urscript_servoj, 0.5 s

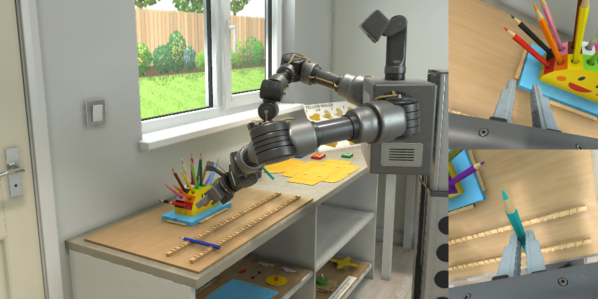R joints 111 28 -115 116 -66 2 22, 505 -192 169, 14 4 -99, -44 -89 -10, 9. L joints 85 33 -112 102 -18 -41 -58, 665 131 107, 74 -31 -59, -29 -95 14, 22. Torso joints 671. Base. Camera 284 1664 614, 19 -96 -20, -98 -19 -2
servoj([1.9376, 0.4944, -2.0095, 2.0221, -1.1511, 0.0388, 0.3896]) # right
rq_move(235) # right
servoj([1.4819, 0.5845, -1.9473, 1.7838, -0.3069, -0.7139, -1.0111]) # left
rq_move(205) # left
set_torso([0.671])
set_base([0.000, 0.000, 0.0000])

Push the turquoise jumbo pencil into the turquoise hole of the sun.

servoj([1.9839, 0.2283, -2.0290, 1.8804, -1.2078, -0.2325, 0.5549]) # right
rq_move(255) # right
servoj([1.6031, 0.5853, -1.9590, 1.6649, -0.7521, -0.3432, -0.8703]) # left
set_base([0.000, 0.000, -0.0004])
